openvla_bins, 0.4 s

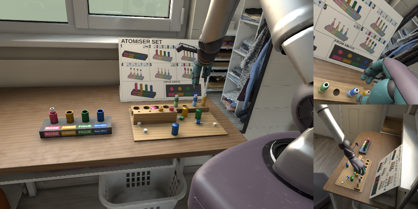R 163 -88 899, -6 85 52, 14 -51 85, 30, tips 15 24 125, 23 69 126, 6 69 125, -10 40 66, -22 39 60. Camera 479, 7 -88 -47

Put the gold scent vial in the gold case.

158 140 146 127 135 132 79 128 128 128 128 128 128 128 128 128 128 128 128 128 128 128
